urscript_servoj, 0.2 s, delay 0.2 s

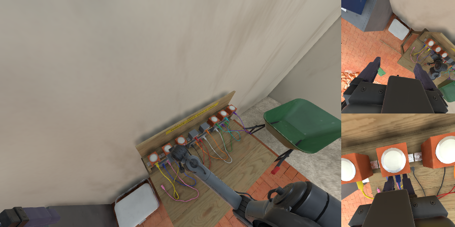R joints -11 8 -12 114 -2 -86 19, 415 -196 177, 29 -1 -96, -4 -100 0, 25. L joints 162 43 -120 129 -77 53 -169, 321 210 653, 0 0 -100, 38 -92 0, 94. Torso joints 629. Base. Camera 221 -44 956, 50 -36 -79, -58 -81 0
servoj([-0.1883, 0.1332, -0.2165, 1.9857, -0.0396, -1.4930, 0.3343]) # right
rq_move(187) # right
servoj([2.8305, 0.7439, -2.1000, 2.2593, -1.3408, 0.9171, -2.9438]) # left
rq_move(0) # left
set_torso([0.629])
set_base([0.000, 0.000, 0.0000])

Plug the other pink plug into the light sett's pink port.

servoj([-0.2879, 0.1858, -0.2550, 2.1183, -0.0277, -1.5049, 0.3671]) # right
servoj([2.8304, 0.7447, -2.0988, 2.2609, -1.3401, 0.9180, -2.9416]) # left
